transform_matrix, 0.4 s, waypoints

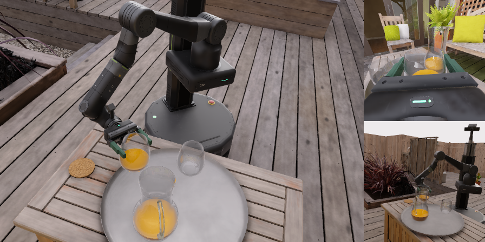R 458 -505 632, 96 28 -1, 28 -96 5, 100. Camera 1120 -733 1362, -65 39 -65, 45 89 8
matrix: -0.002 0.276 0.961 0.458 0.056 -0.960 0.276 -0.505 0.998 0.054 -0.014 0.632; gripper: 0.100

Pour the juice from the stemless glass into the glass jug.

matrix: 0.011 0.113 0.994 0.516 0.296 -0.949 0.105 -0.551 0.955 0.293 -0.044 0.705; gripper: 0.090
